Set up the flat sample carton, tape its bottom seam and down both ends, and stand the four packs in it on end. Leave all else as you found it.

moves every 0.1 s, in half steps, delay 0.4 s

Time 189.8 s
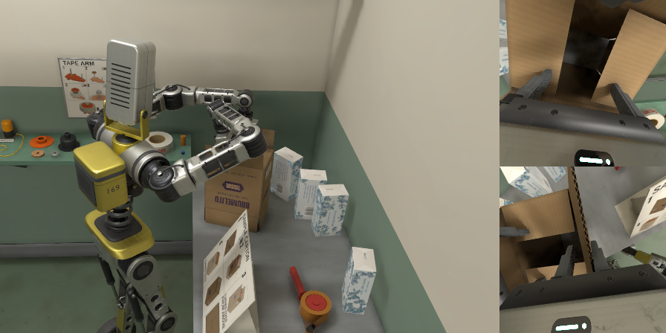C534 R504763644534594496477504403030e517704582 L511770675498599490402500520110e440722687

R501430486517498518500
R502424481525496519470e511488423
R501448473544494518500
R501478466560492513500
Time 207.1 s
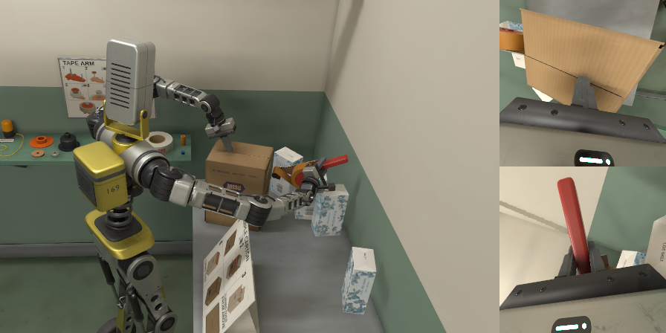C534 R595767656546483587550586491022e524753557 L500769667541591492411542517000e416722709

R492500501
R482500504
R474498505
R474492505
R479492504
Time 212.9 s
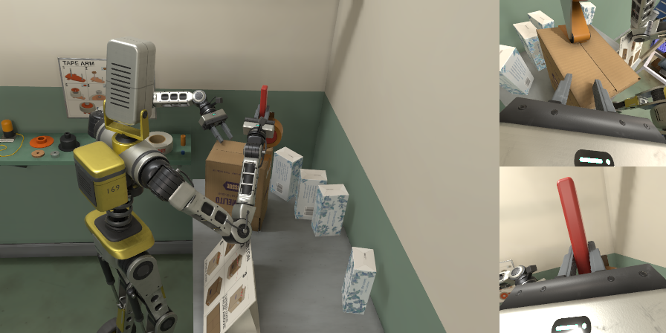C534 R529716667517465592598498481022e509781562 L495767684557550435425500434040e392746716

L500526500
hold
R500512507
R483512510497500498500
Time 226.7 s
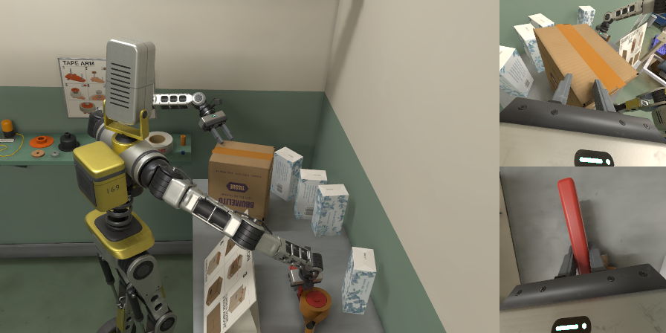C534 R570848560492594534597500523022e517754530 L496767684558548434425501434040e392747716

hold
hold
R502480497 L497516500
R502456497502500501500e500460477 L496506502
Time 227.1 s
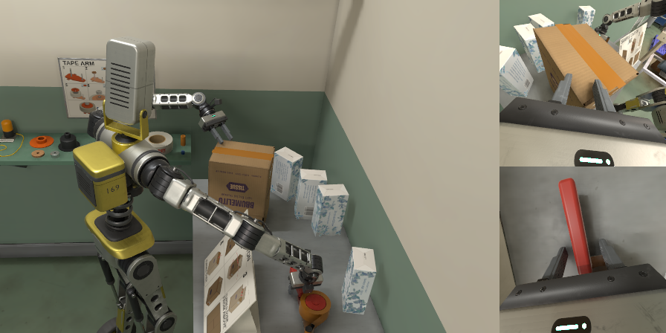C534 R570849560492594532597500523060e517755531 L495767684558548434425501434040e392747716

R497430510503498502500e497448468 L484490511
R487416533508494503500 L469482524505502506500
R475416566514488505500 L453500542508502506500
R463428598518484509480 L445540553510504507500
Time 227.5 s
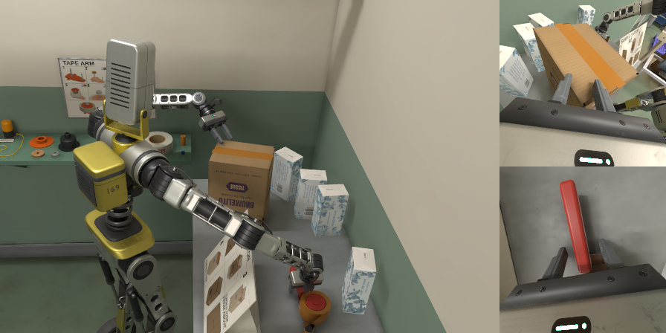C534 R571845560492594533597500523060e517752529 L495767684558549434425500434040e392747716

R459436620522482511500 L455586549510504507500e470516500
R456442627523480513500 L472616534511504508500e488526496
R455446629523480513500 L488628516511504508500e508534493
R454448631523480513500e522500544 L499622502510506507500e518536489
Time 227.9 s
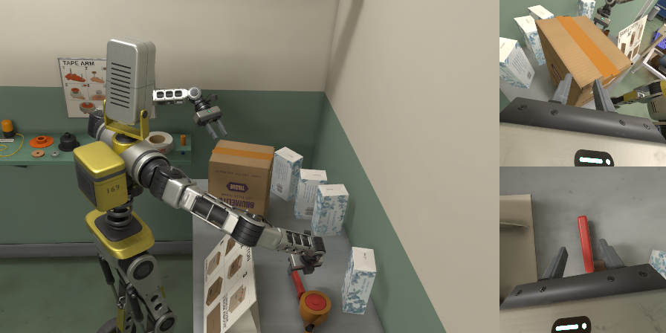C534 R566827573486591540595501531051e516744523 L486769692554554436424500435040e385745717

R454450631524480511500e523502553 L502594494508504506500
R454452631524480511500e521508559 L500562493506502505500
R456456625524480511500e517516563 L501530496
R460460615523482510500e516514568
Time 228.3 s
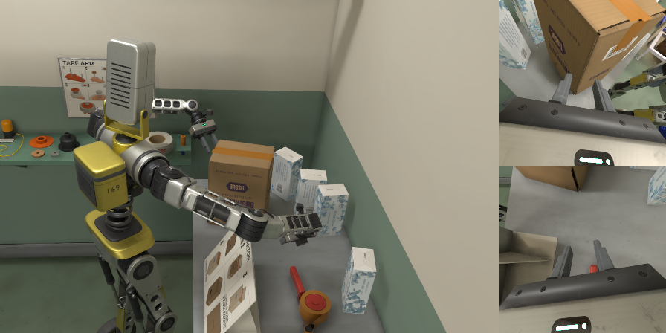C534 R556815601471581551589503545040e520743530 L482794696549562438421500438040e385752716

R469472587517488508500 L500500500500500500500
R479482557512492504500
R489490527
hold
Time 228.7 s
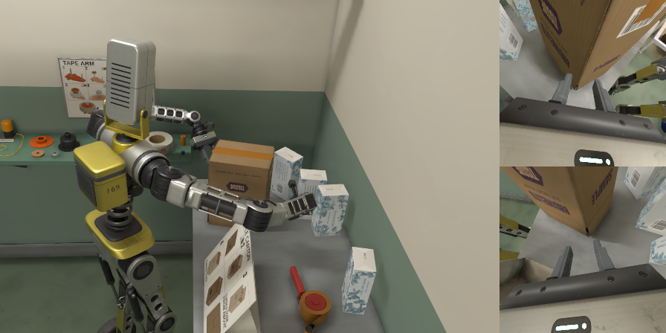C534 R546805628457568559582501558040e524746544 L483803695547564440421500439040e387755715

hold
hold
hold
hold
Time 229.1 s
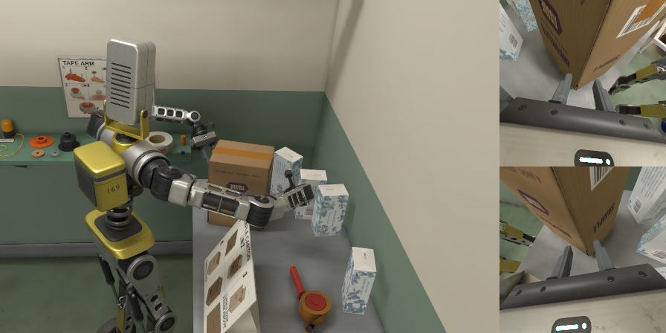C534 R543803635454564561579500561040e524747549 L482803695547564439421500439040e387755715

R500502497
hold
R498500499
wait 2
R500484500
R500466500
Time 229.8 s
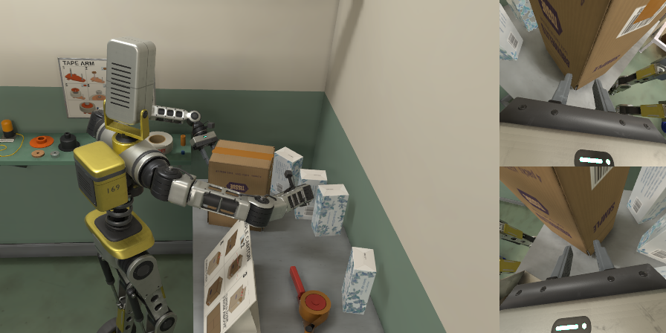C534 R543803635454564561579500561040e524747548 L482803695547564439421500439040e387755715

R500458500
R500462500
R500478500
R500492500
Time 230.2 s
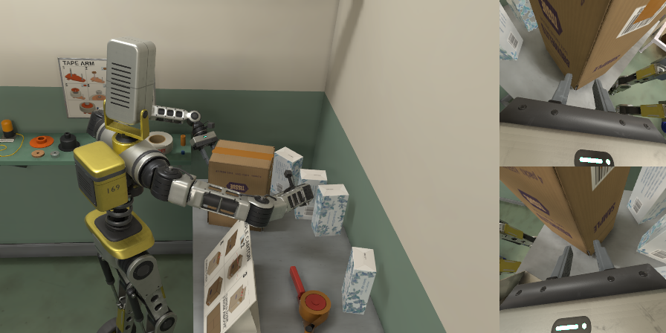C534 R543800635454564561580500561040e524745547 L482803695547564439421500439040e387755715

hold
hold
R491526508 L507498490
R481548518 L515496484500502500500
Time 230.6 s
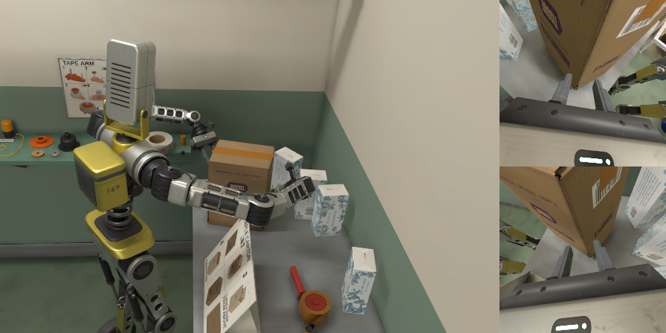C534 R543794635454564561580500561040e525743546 L482803695547564439421500439040e387755715

R477544523e501512516 L520496477
R482522524 L518498476
R482508524 L517500475
R484502521500502500500 L514500478
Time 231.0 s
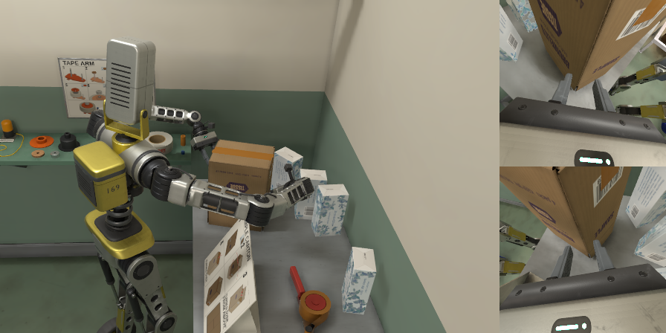C534 R541799637454564561579500561040e524746547 L484802693547564439420500439040e388755715

R488500516 L513500482
R489500514 L511500486
R488500513 L511500486
R484498515 L512498484
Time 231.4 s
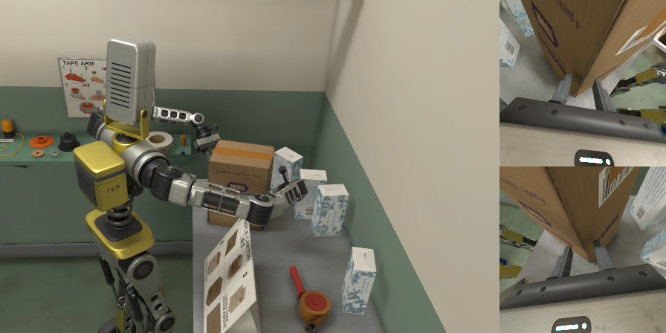C534 R537802642454564561580500560040e525746550 L488802688546564439420500440040e391755714

R484484515499496504500 L512486484497500500500
R482470514497496508500 L512470487493500502500
R482460511491496516500 L512458487486500509500
R480460510485498524500 L512454487476500515500
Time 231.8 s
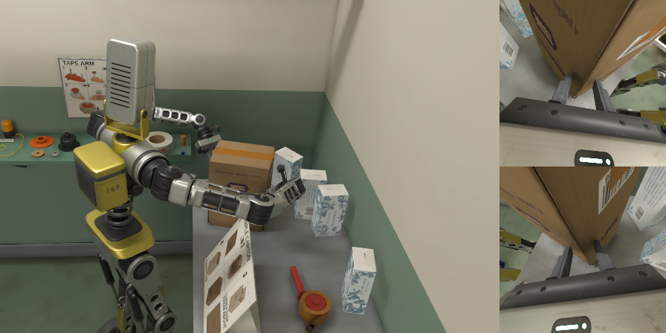C534 R537802643456565562581499559041e525746550 L489802687546565440420500440041e392755714

R482460511481498528500 L516454489470500520500
R480460510480500533500e504484541 L514454491466500522500
R478460509480502540500e503490545 L514456491460500523500
R480462510480504543500e499510547 L516460489456498525500e549500482
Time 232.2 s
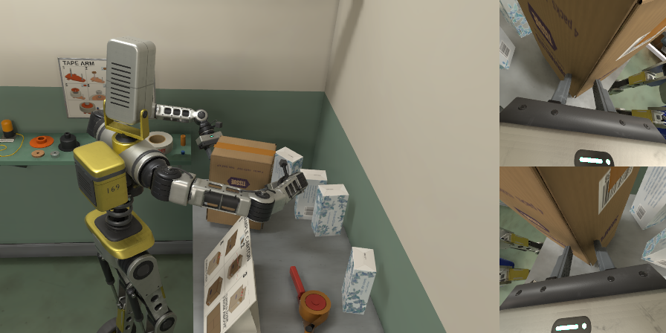C534 R537795643451566557581511557041e525743552 L489795687540563434420488441041e396753714

R480466510481506545500e498526546 L516464489452494527500
R478470509481510551500e494534538 L516466489448490529500e542524474
R477474510482516554500e492542527 L516472489444488531500e538540466
R478476509482522557500e492542511 L517476490441484531500e527546468
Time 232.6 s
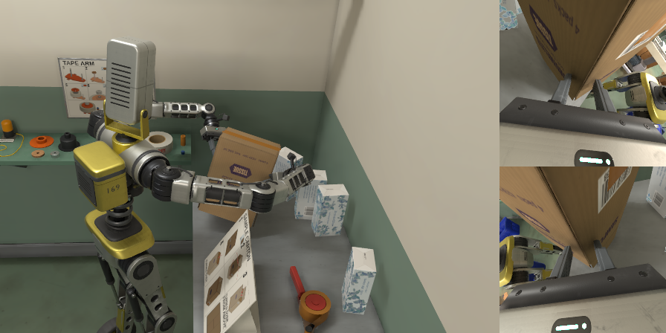C534 R536787642437560548577541549041e526742560 L489787688528549418425458449041e405752711

R478480509484526558500e490546490 L518480489440478532500e506556472
R477484507482532560500e487554470 L517484488439474537500e484570475
R476488509481538558500e480562450 L517490488440470542500e459582474
R477490510478542556500e474564435 L517496488443466545500e439586474
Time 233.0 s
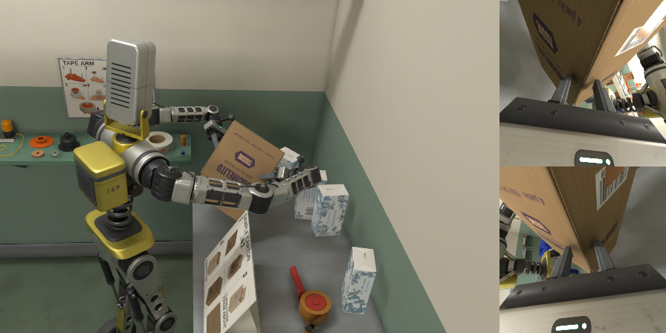C534 R535782642424542550561573530041e525749565 L490780689527520406441426468041e413758706

R477496507475544553500e467560427 L516500489447462550500e424580475
R477500507473548552500e468540420 L514504491452462554500e417566477
R480504507469550547500 L513510492456462557500
R482506504465548546500 L513516492461462561500
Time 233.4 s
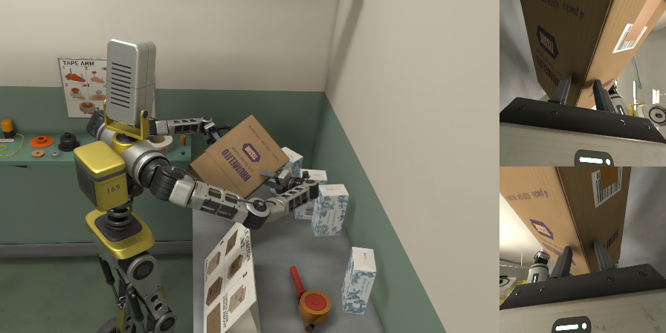C534 R533781641429522567531595501042e521760553 L492778689547490412471404496041e405774701

R481512505462546544500 L512522491466464565500
R481518505459544541500 L510528490470468565500
R482524507458538539500 L511532488475474566500
R484526508457534537500 L512534487478480566500e489426552
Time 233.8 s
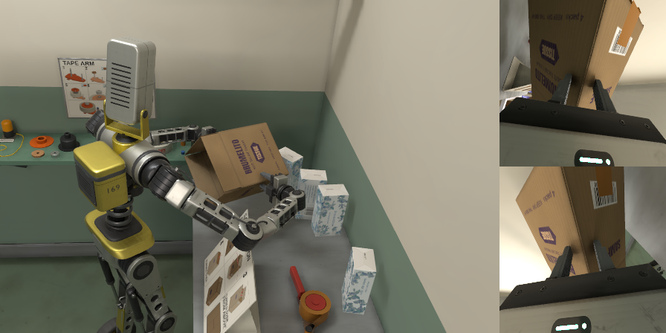C534 R532783640452522585493595471041e516763535 L494780691575490434510404526041e386783699

R483530510457528537500 L511538486479484564500
R482532511459524537500 L508542486481488561500
R484536511461520535500 L510544487482494560500
R484540511462516537500 L511548486482498557500
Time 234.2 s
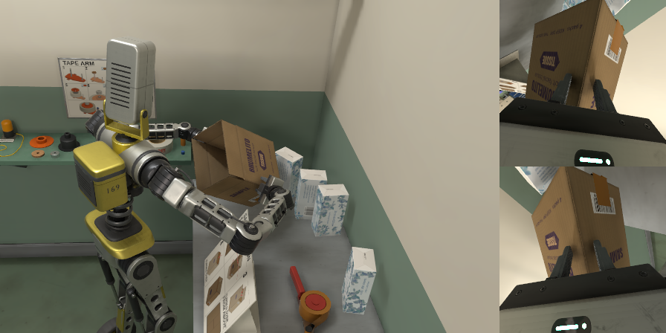C534 R531788638469542586457575449041e516755527 L495786692585519451544425549042e377772707

R486544512468512536500 L512550484483500550500
R486546512473508535500e515508544 L510550483482504544500
R486544512476506535500 L509550482481504541500
R488544513480506533500 L509550482482504537500
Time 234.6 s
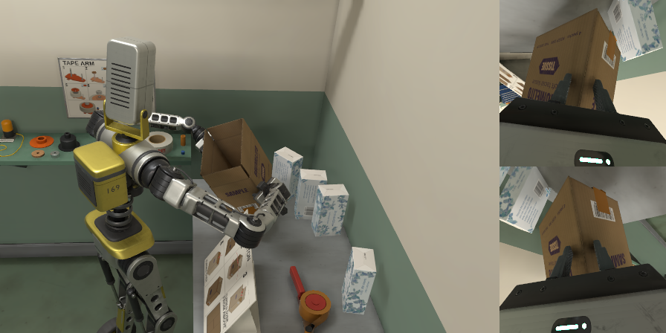C534 R529797637469560573434542438040e519751531 L496796693574548454566458562042e384759714

R489544514484506528500 L509548482484506528500
R489544514489504524500 L507548480486506522500
R489542514496504515500 L507544480490504513500
R490536513 L506538479
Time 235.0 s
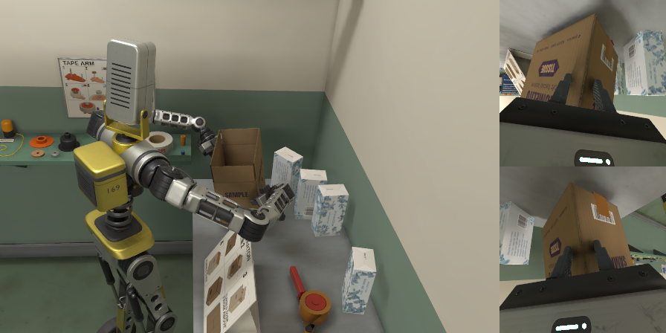C534 R528807637457566562425512435040e521753540 L497807694557563446575488565041e395758713

R494518511 L503520482
R497504510503502502520 L502506487497502498519
R501500506 L500500490
R505502496 L494502501498502499500
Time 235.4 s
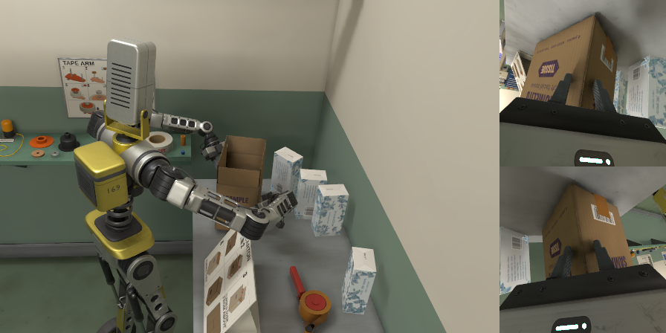C534 R528817637451565558424500436040e521758545 L497816694549566442577500564041e402761709

R513500482 L485500516
R519498475 L481500525
R526500469 L476500532e486490509
R526500469 L473500532
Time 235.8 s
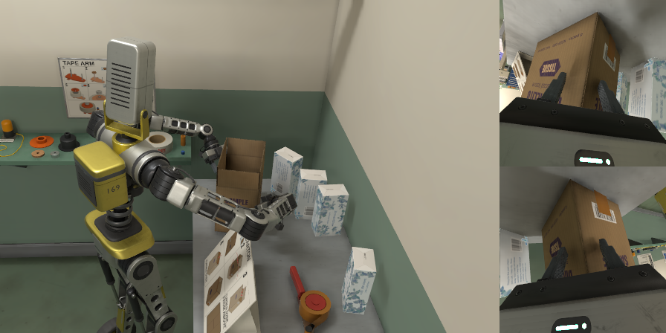C534 R528817637451564559423500436060e521759546 L496817693549564441577500564060e402762709

R516500479 L483498522
hold
L500500500
hold
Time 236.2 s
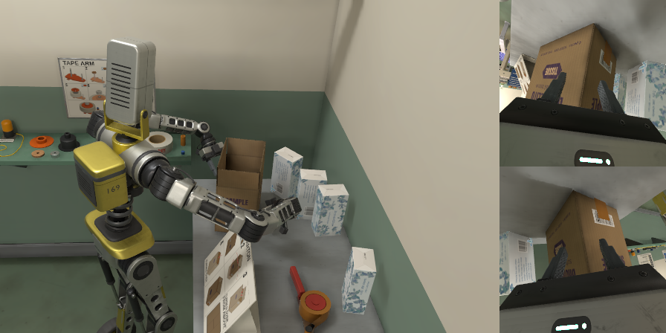C534 R533817631451564559423500436060e520758543 L491817699549564441577500564060e399761711

R500500500
hold
R504490501500500497500 L497492500503502500500
R510472503499498494500 L490474500507504500500
R520444510498492489460 L479444494514506501460
R531416519498488483460e518456519 L470414487524512501460
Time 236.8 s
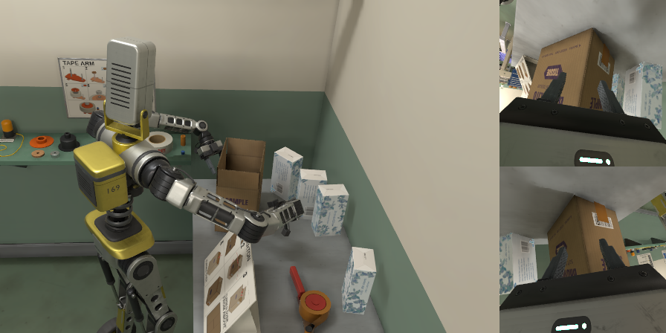C534 R534817630451564559423500436060e520758543 L491817700549564441577500563060e398761711

R535396529498484476460 L464396478533516500460
R533386535497480470480 L469386469540516497479
R520382543497478468500 L479382459541518496500
R507382550497480468500 L491382448540518497500e504420508
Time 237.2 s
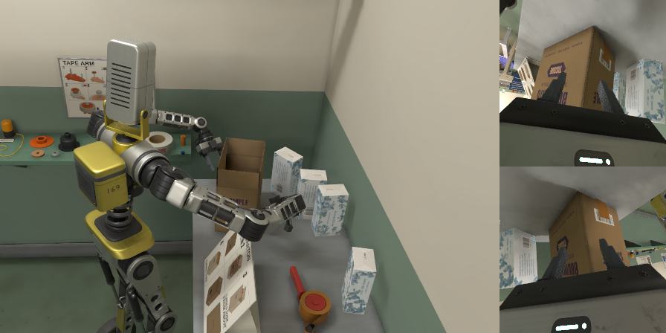C534 R537808632453567557426504433033e522753544 L488808699546569445580495560036e392753715

R489390557497478468500e510440553 L506390439540520497500e532422497
R472398564495474466500e505438559 L522400431542520497500
R454418568497472465500e501444561 L541420426545520497500
R438452566497472465500e498458559 L555450424547520498500
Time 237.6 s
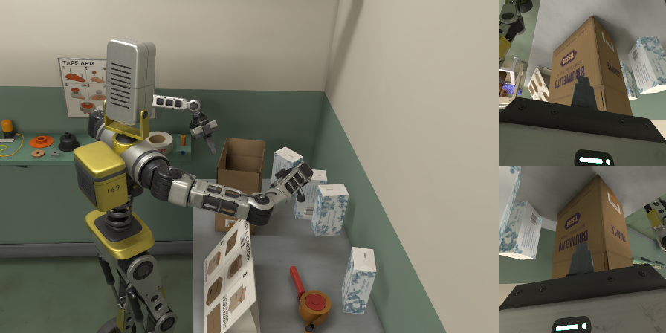C534 R543784640461578550439518423000e526741553 L482783692542582461586477546000e387737718

R438478556496476469500 L557474435540518497500
R451496541497482478500 L547494455528512496500
R472518524500488487500 L527516475517506498500
R491544508 L507542490
